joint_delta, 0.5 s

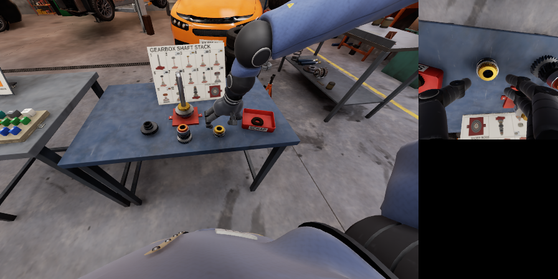R joints 125 34 -116 139 -62 -6 96, 596 -90 78, 33 13 -93, -10 99 10, 70, tips 0 -47 176, 15 46 178, -15 45 178. Torso joints 495. Base. Camera 132 -10 525, 63 -4 -77, -6 -100 0

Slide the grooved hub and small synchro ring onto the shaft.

R500495490501504494501503t500499500i500502500m500502500 B500500500
